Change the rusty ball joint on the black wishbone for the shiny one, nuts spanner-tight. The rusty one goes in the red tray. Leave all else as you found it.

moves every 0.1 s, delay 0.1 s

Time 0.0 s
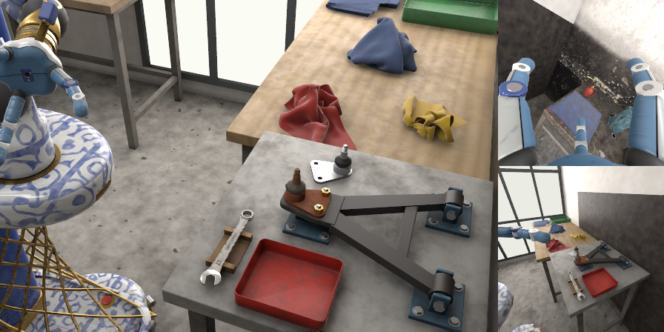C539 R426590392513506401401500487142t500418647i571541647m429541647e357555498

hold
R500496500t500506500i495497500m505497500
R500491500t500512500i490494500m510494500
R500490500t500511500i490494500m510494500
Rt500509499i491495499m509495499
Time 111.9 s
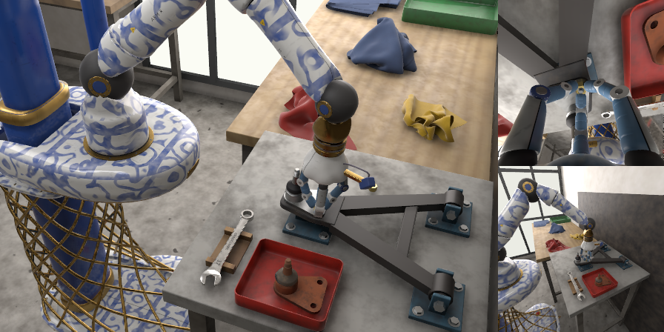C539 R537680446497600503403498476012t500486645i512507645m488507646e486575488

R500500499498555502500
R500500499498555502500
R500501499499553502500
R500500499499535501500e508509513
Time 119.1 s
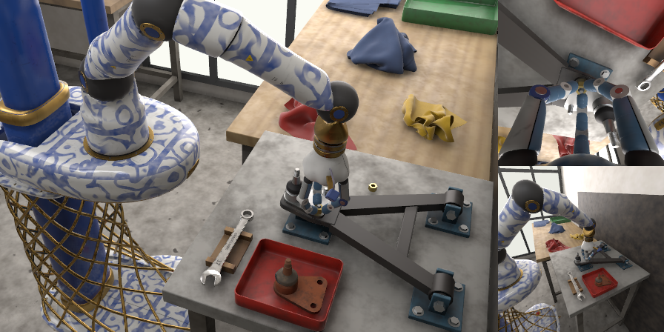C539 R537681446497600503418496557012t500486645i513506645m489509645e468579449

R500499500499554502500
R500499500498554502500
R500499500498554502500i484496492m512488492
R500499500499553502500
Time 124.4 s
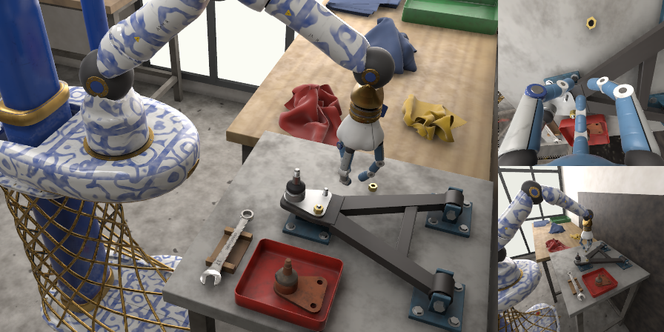C539 R556674464498600501548502412024t500480647i517510647m482510646e488577485

R516501515500454499500
R517501515500454499500
R517501516501453498500
R516501515501453499500
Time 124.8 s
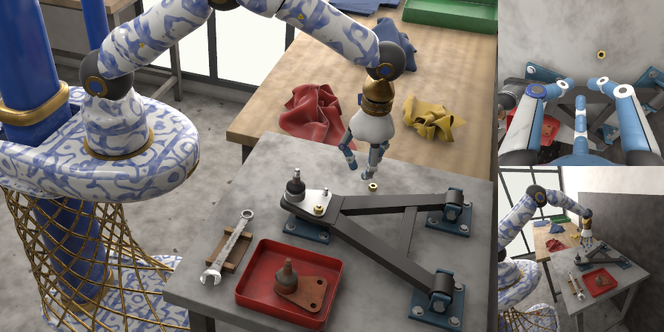C539 R564674470498600501593502463024t500480647i517510647m482510646e491581483

R515502514500454499500
R514504514500454498500
R512507512500454499500
R509510508500454499500
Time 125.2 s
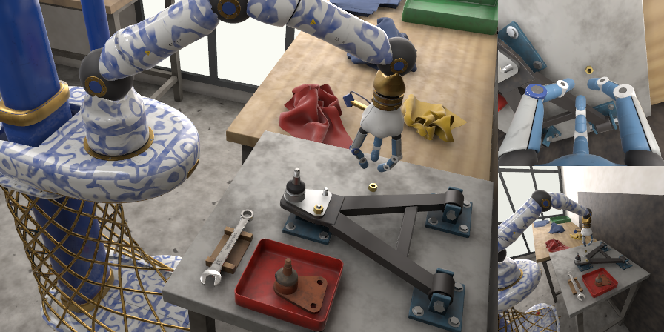C539 R570675476499600501595501531024t500480647i517510647m482510646e494586481

R507514506500454499500
R503517503500453499500
R502519502500456499500
R500513501500471499500
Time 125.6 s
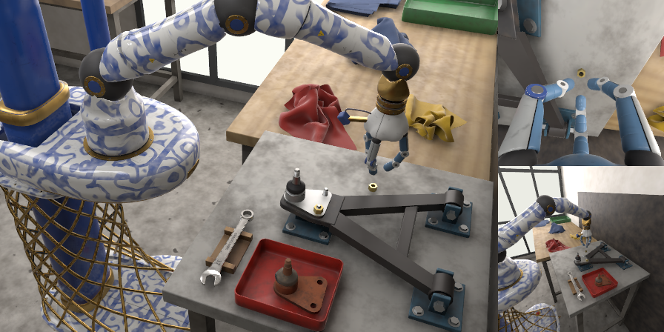C539 R573681479499600500554501584024t500480647i517510647m482510646e497592479

hold
R500500500
hold
R500502500500499500500
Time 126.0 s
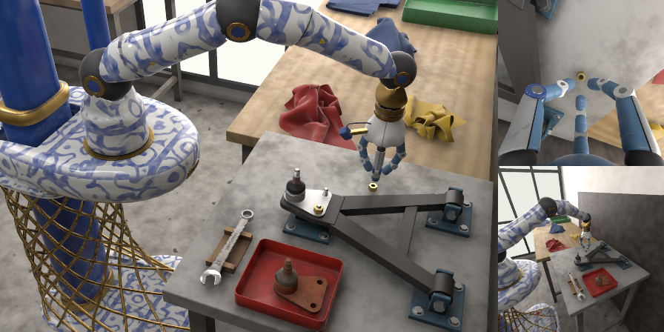C539 R574684479500600500531500595024t500480647i517510647m482510646e498593477

R498512500500494500500
R498523500500490500500
R499524500500492500500
R499519500500496500500
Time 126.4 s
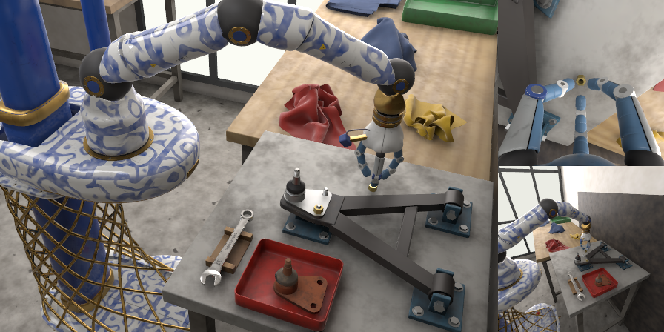C539 R573690479500600500523500597024t500480647i517510647m482510646e499596477

R499510500
hold
R500500500
hold
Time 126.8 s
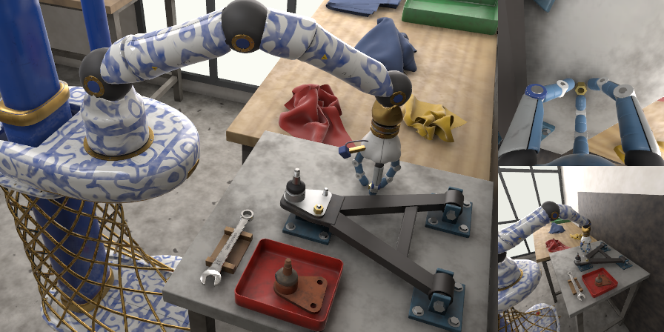C539 R573695479500600500520500598024t500480647i517510647m482510646e500598476

Rt500503500i498499500m501500500
Rt500505500i496497500m504498500
Rt500505500
Rt500505500i495497500m504498500
Rt500505500i495498500m504498500
